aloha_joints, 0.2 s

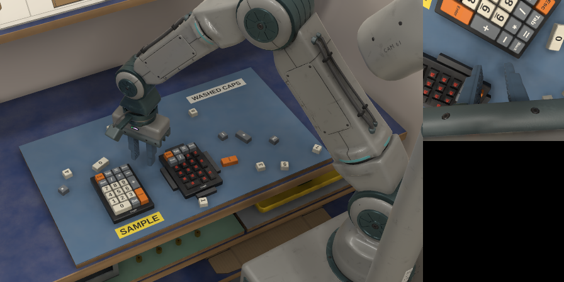R joints -25 36 4 103 -4 41 89, 511 245 70, 0 0 -100, 84 54 1, 28. Torso joints 516. Camera -366 642 1104, 58 -38 -72, -52 -85 3
[-0.440, 0.628, 0.075, 1.798, -0.065, 0.713, 1.548, 0.25, 0.516]

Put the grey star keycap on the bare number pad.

[-0.450, 0.713, 0.176, 1.641, -0.156, 0.796, 1.274, 0.25, 0.516]
